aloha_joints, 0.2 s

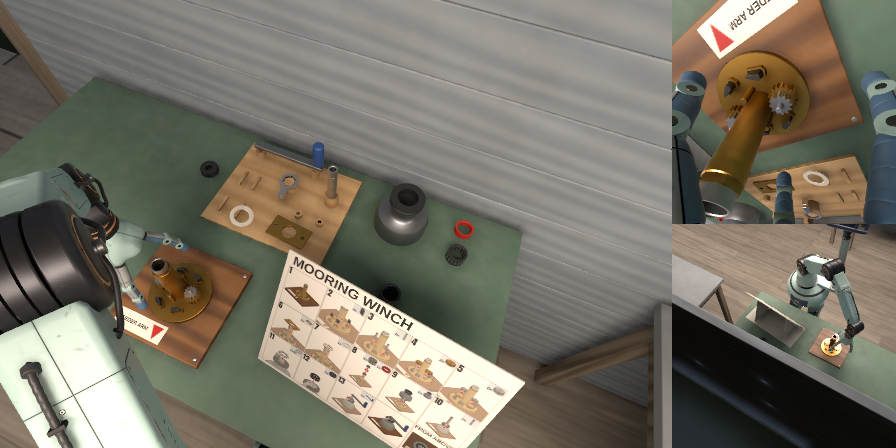R joints -57 42 88 -13 55 36, 306 433 110, 2 -17 -99, 87 49 -7, 142, tips 0 -82 147, 71 41 147, -70 41 147. Torso joints 303. Base. Camera 144 -37 867, 48 18 -86, 40 -92 4
[-0.988, 0.737, 1.529, -0.235, 0.968, 0.620, 1.00, 0.000, -0.082, 0.147, 0.071, 0.041, 0.147, -0.070, 0.041, 0.147, 0.303, 0.000, 0.000, 0.000]

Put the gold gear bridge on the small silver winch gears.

[-0.971, 0.792, 1.412, -0.226, 1.015, 0.613, 0.93, 0.000, -0.069, 0.147, 0.061, 0.035, 0.147, -0.060, 0.035, 0.147, 0.302, 0.000, 0.000, 0.000]
